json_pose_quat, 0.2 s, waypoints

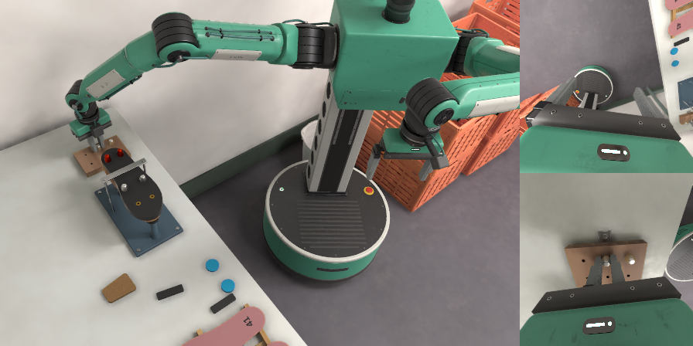R 186 -886 38, 0 1 -100, -67 74 1, 16. L 570 -97 386, 0 0 -100, 0 -100 0, 110. Base. Camera 1189 -475 1125, -64 8 -77, 3 100 7
{"right": {"position": [0.186, -0.886, 0.038], "rotation": [0.003, -0.359, 0.933, 0.005], "gripper": 0.016}, "left": {"position": [0.570, -0.097, 0.386], "rotation": [0.001, -1.000, 0.000, 0.001], "gripper": 0.110}, "base": [0.000, 0.000, 0.000]}

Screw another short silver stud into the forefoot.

{"right": {"position": [0.186, -0.886, 0.064], "gripper": 0.009}, "left": {"rotation": [0.002, -1.000, 0.000, 0.001]}}
